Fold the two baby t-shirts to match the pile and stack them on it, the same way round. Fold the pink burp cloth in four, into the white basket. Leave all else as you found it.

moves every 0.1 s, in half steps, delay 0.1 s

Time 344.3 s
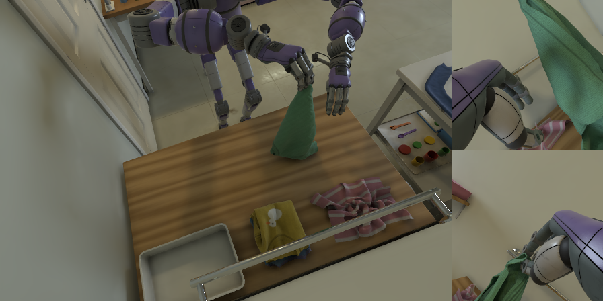C559 R537626374550574456556433451000t516548621i522559626m503554625r487550622e426609425 L566670384487576437515565575041t516481624i521425626m504425625r487425622e599644503

L488496532507502492500
L484496539510502488500t499501500r500499500
L480494544511502485500
L477494547512502483500i500499500m500499500r500498500
L476494545512502481500t500501500r500499500e507468519
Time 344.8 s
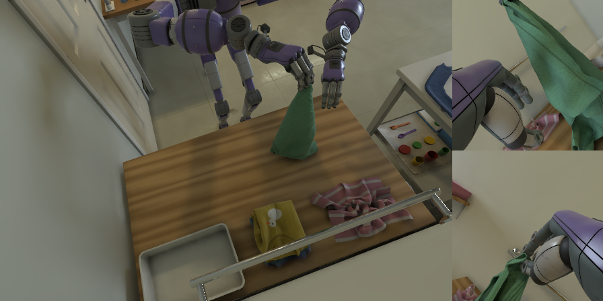C559 R537626374550574456556433451000t516548621i522559626m503554625r487550622e426609425 L562669393494582443523557579042t515482624i521425626m504425625r487424622e601638509

L476496539512502481500r500499500
L476496532513500479500
L475498528513500477500t500501500
L469498520512500474500
L463498518513498472500i500499500m500499500
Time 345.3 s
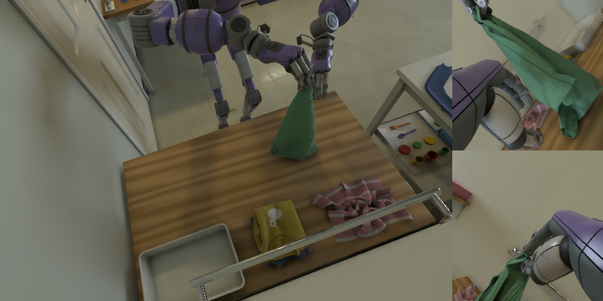C559 R537626374550574456556433451000t516548621i522559626m503554625r487550622e426609425 L557669402509587452532544584044t515483624i521424626m504424625r487423622e601633509

L458498514513498472500
L455498511511500472500
L454500507509500471500
L455500503509500471500e472472441
L456500499509500471500
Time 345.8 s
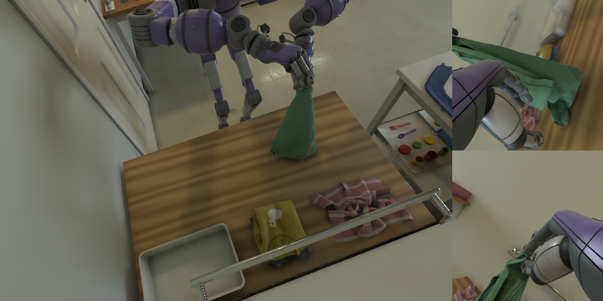C559 R537626374550574456556433451000t516548621i522559626m503554625r487550622e426609425 L546668406534586461541524588045t515483624i521423626m504423625r487423622e595627494

L459500496507502471500
L463502491505504470500
L467502486503506470500
L468502482502506471500
L471504479502506471500
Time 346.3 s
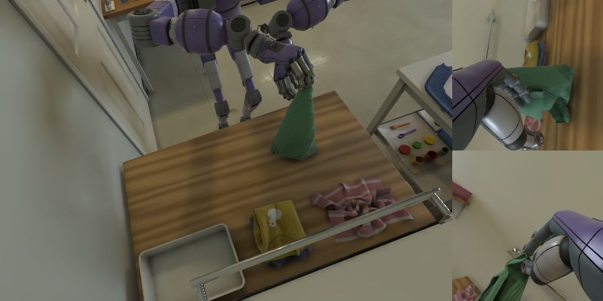C559 R537626374550574456556433451000t516548621i522559626m503554625r487550622e426609425 L537668404553577464547509588045t515483624i521423626m504423625r487423622e587623482

L472504475502506471500
L471504470500508473500e456486459
L474504469499508475500e459488464
L481504471498508479500e466494473
L486504477498506485500e473498479
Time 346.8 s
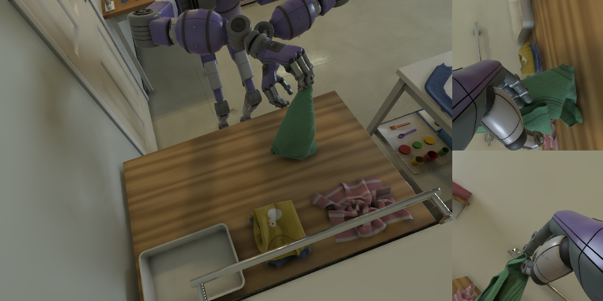C559 R537626374550574456556433451000t516548621i522559626m503554625r487550622e426609425 L531669397568562461553495585045t515483624i521423626m504423625r487423622e576620470

L490504484499504489500
hold
L499500498499502498500
hold
L500500500
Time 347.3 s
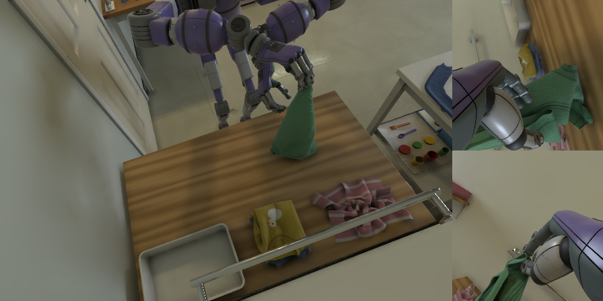C559 R537626374550574456556433451000t516548621i522559626m503554625r487550622e426609425 L528669393572555458555491583045t515483624i521423626m504423625r487423622e571620467

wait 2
L502504499
L506506495
L509510492
L511512491i500501500m500501500
L514514489
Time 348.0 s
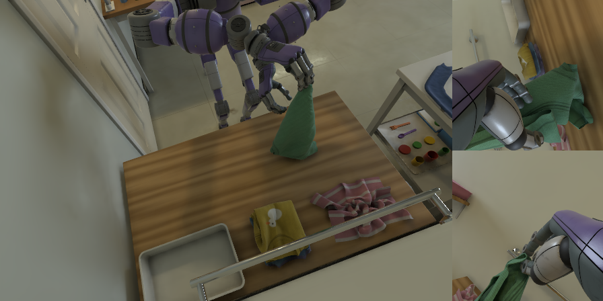C559 R537626374550574456556433451000t516548621i522559626m503554625r487550622e426609425 L530671392572555458555491583045t515483624i521423626m504423625r487423622e572621467

L516516488502500501500t500499500
L518516489
L518516489i500501500r500501500
L520514489
L519514491t500499500r500503500
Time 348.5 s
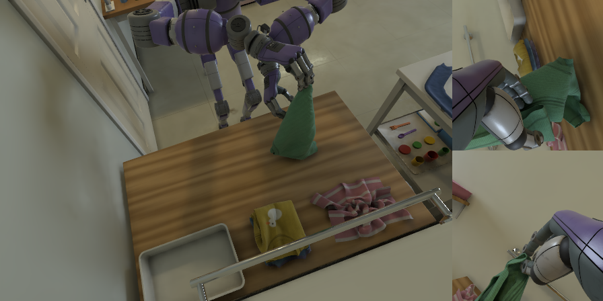C559 R537626374550574456556433451000t516548621i522559626m503554625r487550622e426609425 L534675389572556459555490583044t515483624i521424626m504424625r487423622e574624468

L519512493m500501500r500501500
L516512494
L514508496r500499500
L511506497
hold
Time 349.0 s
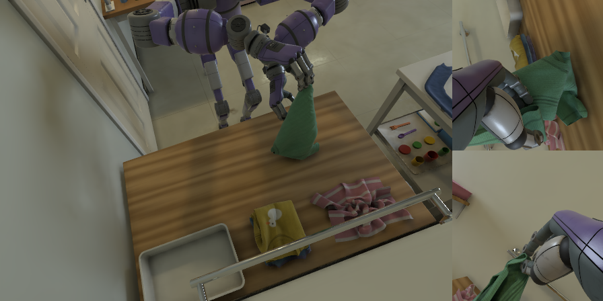C559 R537626374550574456556433451000t516548621i522559626m503554625r487550622e426609425 L539678388572555459555490583042t515482624i521425626m504425625r487424622e576626469

hold
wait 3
L498498499
hold
hold
hold
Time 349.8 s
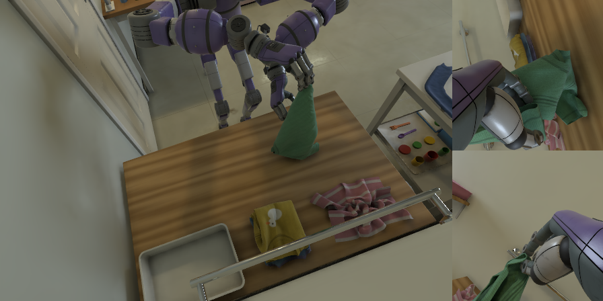C559 R537626374550574456556433451000t516548621i522559626m503554625r487550622e426609425 L539678388572555459555490583042t515482624i521425626m504425625r487424622e576626469

hold
L500502500498500501500t500499500i500501500r500504500
Lt500492499i500505499m500502499r500506500
Lt500498500i500503500m500502500r500502500
Lt500496500i500505500m500505500r500503500
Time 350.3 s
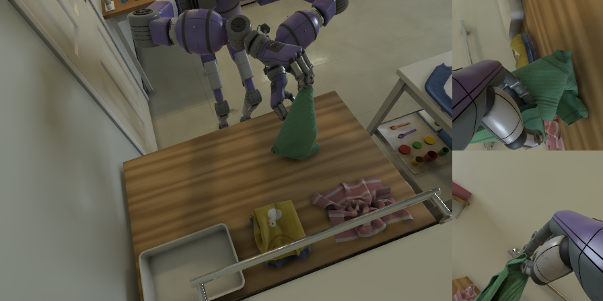C559 R537626374550574456556433451000t516548621i522559626m503554625r487550622e426609425 L539678388572555458555491583037t515478624i521427625m504426625r487429622e576626469

hold
L502500501t500495499m500501499r500504500
Lt501482496i500509498m500504499r500504500
Lt500498500i500502500m500501500r500502500
Lt501493499i500505499m500504500r500504500
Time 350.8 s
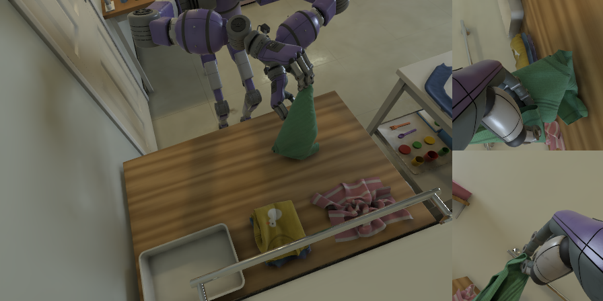C559 R537626374550574456556433451000t516548621i522559626m503554625r487550622e426609425 L539678388572555458555491583020t515467622i521435624m504431624r487433622e576626470

Lt499507502i500498501m500502501r500501500
Lt500497500i500502500m500501500r500503500
Lt501489497i500507498m500503499r500503500
Lt502479493i499512496m500506498r500504500
Lt502477491i499514496m500507498
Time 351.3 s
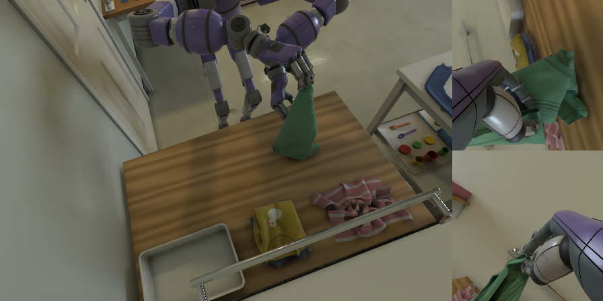C559 R537626374550574456556433451000t516548621i522559626m503554625r487550622e426609425 L539678388572555458555491583005t516459621i521442623m504435624r487437622e576626470

Lt502482492i499510497m500506498r500502500
Lt503483492i500512496m500505499r500502500
Lt503483492i500514495m500505499r500503500
Lt503482491i499516494m500505499r500503500
Lr500503500
Lt503481490i499517493m501505498r500503500
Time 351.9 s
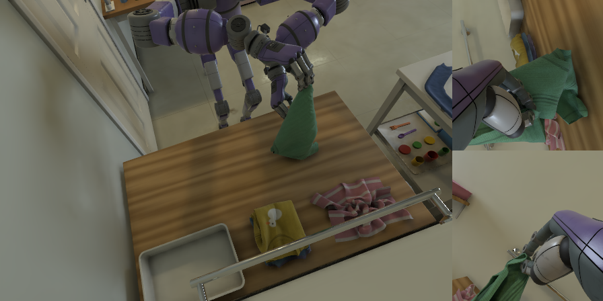C559 R537626374550574456556433451000t516548621i522559626m503554625r487550622e426609425 L539678388572555458555491583000t515454620i521441624m504442623r487442622e576626470

Li500518493m501505498
hold
Lm500506498r500501500
Lt503480490r500501500
hold
Li497518493m500506498r500501500
Lr500501500
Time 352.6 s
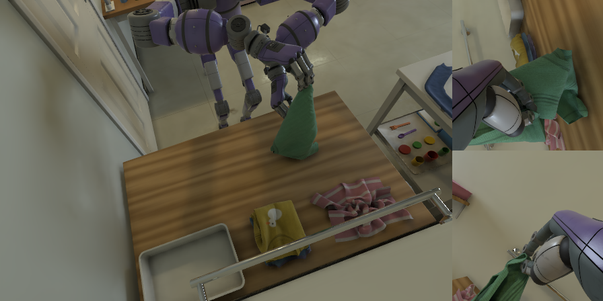C559 R537626374550574456556433451000t516548621i522559626m503554625r487550622e426609425 L539678388572555458555491583000t515453620i522442625m504442624r487445622e576626470

Lt504479489m500507497
Li500519492m501507497r500502500
hold
R498498499 L499496504499500502500
R492496498 L500490508500502506500e508486509
R484494497501498502500 L502480515501504511500e518482518
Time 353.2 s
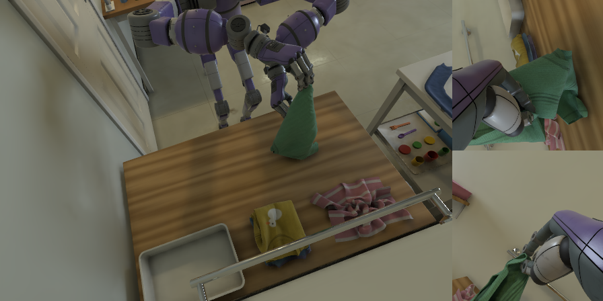C559 R537626374550574456556433451000t516548621i522559626m503554625r487550622e426609425 L539678388571556458555492583000t513453620i519442625m504443624r487447622e576626470

R478492496503496503500 L502470520500506513500
R471490493503494503500 L501462525501508517500
R462488493503494505500 L500456527502508521500
R458488494505494506500 L501454525503508524500
R458488494505494506500 L501452519503508524500
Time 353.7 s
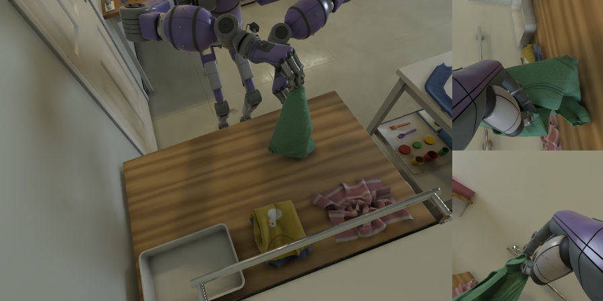C559 R529624372550577460560436452000t516548621i522559626m503554625r487550622e420605427 L539669394559567454561500579000t513453620i519442625m504443624r487447622e584622478

R456488493505494506500e470480516 L502450513505506525500
R454488492505494506500e467492513 L502450509505504525500
R450490493505494506500e464504510 L501448502505502525500
R447490495505494506500e462514507 L501448498505502525500
R447490496503494505500e461524505 L499446496506502523500
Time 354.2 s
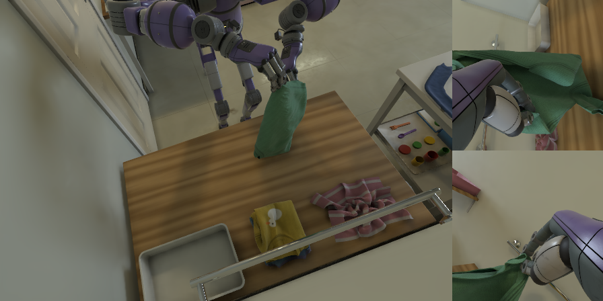C559 R515620371548581466566441453000t516548621i522559626m503554625r487550622e409603431 L538655397539581455563512577000t513453620i519442625m504443624r487447622e590616487

R444490498503494505500e461526505 L497446495504504522500
R444492498505496506500 L495448494506504523500
R442490499505496506500 L495444494506504523500
R444494500505494506500 L495448494506504523500e497484503
R442494499505494506500 L494450492506504523500e497484503
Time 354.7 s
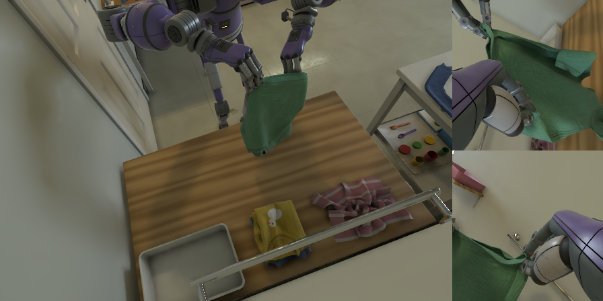C559 R502618370546584470570446454000t516548621i522559626m503554625r487550622e401607432 L536642395522588458563521575000t513453620i519442625m504443624r487447622e590613489

R444494500504494507500 L492450491506504523500
R446494498502494507500 L492452491505504525500
R446494498503494505500 L490456491505504525500
R444496498505494506500 L489456488505504525500r501507497
R448496499504494507500 L485458487505504525500r501507497
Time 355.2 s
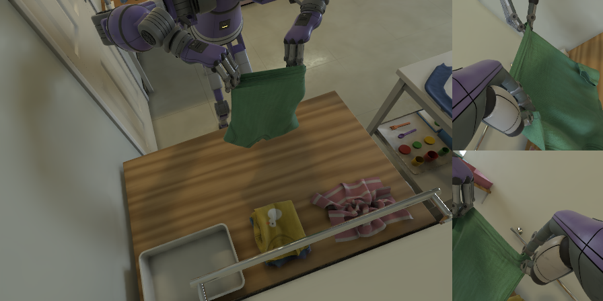C559 R487617370543587475575451457000t516548621i522559626m503554625r487550622e394611435 L533629393500592462560531574000t513453620i519442625m504443624r487445623e589611488

R448496499504496507500 L484460485505502525500
R448496499505496506500e484498512 L484462485504502522500
R454498501505496506500 L486466485502502520500
R460498500503496505500 L489472486503500518500
R471500500501498504500 L495482490502500513500
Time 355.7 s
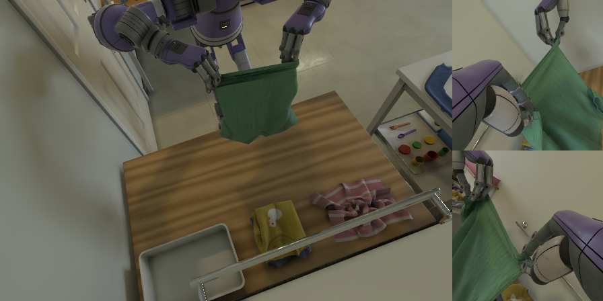C559 R475616371539590480580456459000t516549621i522560627m503554625r487550622e390612438 L527618390479592465556540572000t513453620i519442625m504443624r488445622e585612483

R480502498 L500490494502498509500
R489500497501500502500
hold
hold
hold
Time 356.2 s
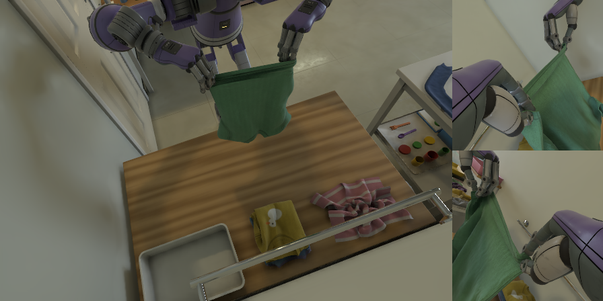C559 R472616371538590481581457460000t516549621i522560627m503554625r487550622e389613438 L525616389474591467555542572000t513453620i519442625m504443624r488445623e584612481

hold
hold
hold
hold
hold
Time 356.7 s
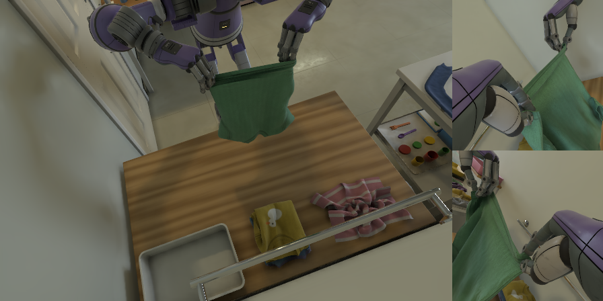C559 R472616371538590481581457460000t516549621i522560627m503554625r487550622e389613438 L525616389474591467555542572000t513453620i519442625m504443624r488445623e584612481

hold
hold
hold
hold
hold
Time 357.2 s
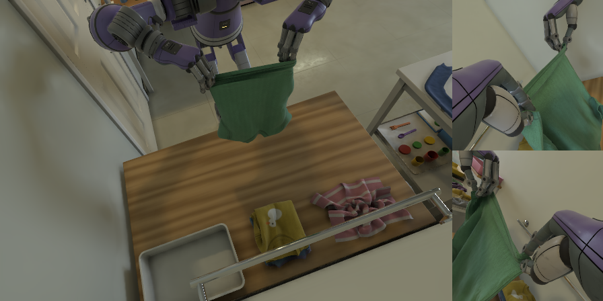C559 R472616371538590481581457460000t516549621i522560627m503554625r487550622e389613438 L525616389474591467555542572000t513453620i519442625m504443624r488445623e584612481

hold
hold
hold
hold
R494502505 L501502502501500498500
R493502510499500504500 L496502507501502498500
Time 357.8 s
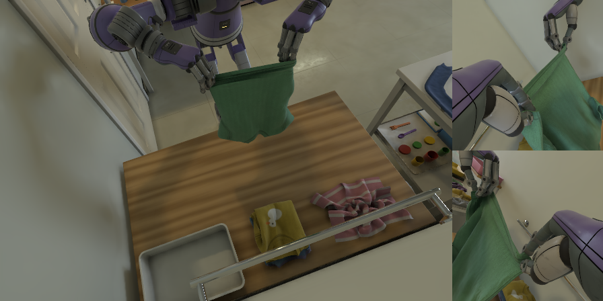C559 R472616371538590482581457460000t516549621i522560627m503554625r487550622e388613438 L525616389474591467555542572000t513453620i519442625m504443624r488445623e584612481

R490502518501498504500 L489502515501504496500e502490507
R488502526503498505500 L485504523501506496500
R481502534503496505500 L481504528503508497500
R476504537502494507500 L478506533504510495500
R473506536503494505500 L475506534504510495500
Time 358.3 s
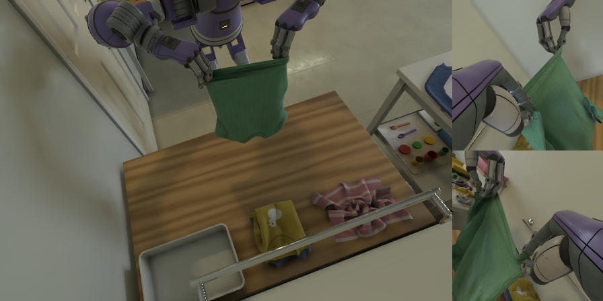C559 R470617377536592483583460461000t516549621i522560627m503554625r487550622e385613441 L520617393474592470560540569000t513453620i519442625m504443624r488446622e584611482

R471506535503494505500 L475506534503510497500
R469508534503492505500 L476508537503510497500
R469508532501492504500 L478510537503510497500
R473510534503494505500 L481512536504508495500
R475512534503494505500 L481514536504508495500e505494510
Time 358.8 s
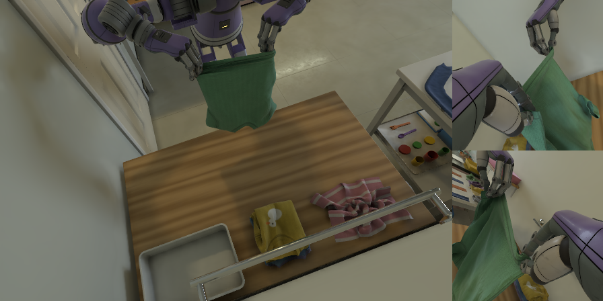C559 R462618386533593486587464467000t516549621i522560627m503554625r487550622e379616446 L513618403474593475569537563000t513453620i519442625m504443624r488446622e585611483

R476516537503494505500 L481516536504508495500e505494510
R476520539502492507500 L480520538504510495500e506500508
R478524539502492507500 L482524538503510497500
R480528538503494505500 L482530538503508497500
R482530530503496505500 L486532531503506497500
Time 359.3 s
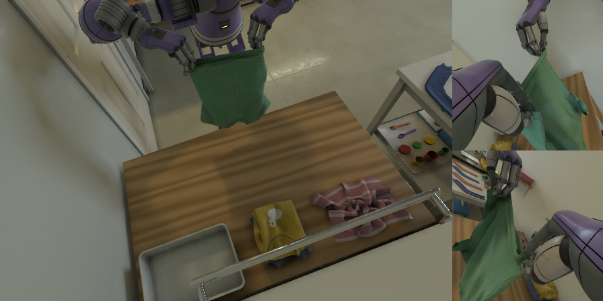C559 R456623396530595490591468472000t516549621i522560627m503554625r487550622e373620451 L507623413475595480576532557000t513453620i519442625m504443624r488446622e586611485

R485534521501496504500 L489536522503504497500
R491538508 L495540509503502497500
R499540498 L501542498
R502544486502500501500 L506544487
R504542478 L508544480e501514496
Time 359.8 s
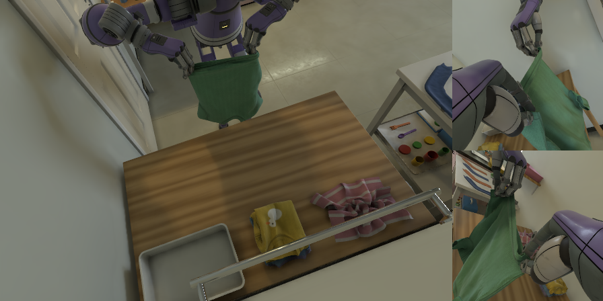C559 R453632401528596491592471474000t516549621i522560627m503554624r487550622e369624456 L504632418476596483578529555000t513453620i519443625m504443624r488446622e588615485

R508534475 L510536474
R509528471501502498500 L513528472498498499500
R510524466499504498500 L514524469498496501500
R512520462497504495500 L515522463497494503500
R512518460497506495500 L517520459497494503500
